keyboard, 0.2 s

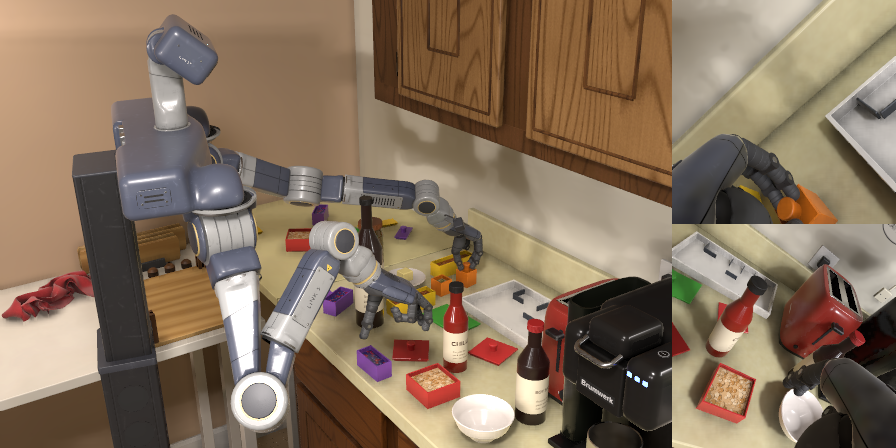R 74 772 1306, 0 100 0, 96 0 28, 96, tips 15 -12 123, 23 106 124, 6 106 125, -10 40 66, -22 39 60. L 294 913 1849, -1 100 3, -90 1 -44, 14, tips 15 -31 124, 24 -60 125, 6 -61 125, -10 -43 56, -22 -42 51. Base. Camera 971, -2 39 92, 100 5 0

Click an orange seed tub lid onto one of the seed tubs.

L> z6 thumb 0 1 0 index 0 -1 0 middle 0 -1 0
